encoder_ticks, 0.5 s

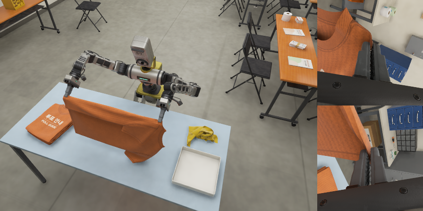R joints 142 46 -119 76 -87 56 -59, 620 -316 474, 86 0 -50, 50 0 86, 5. L joints 120 48 -81 77 73 -72 -60, 619 314 475, 86 1 -50, 50 0 86, 3. Torso joints 353. Base. Camera 1376 559 1430, -66 -22 -72, -33 94 1
3666,2566,699,2916,1059,2682,1378,5,3411,2596,1122,2922,2880,1227,1361,3,353,0,0,2048

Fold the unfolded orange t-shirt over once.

3721,2662,679,3091,1020,2735,1450,6,3418,2699,1109,3099,2900,1180,1434,0,353,0,0,2048
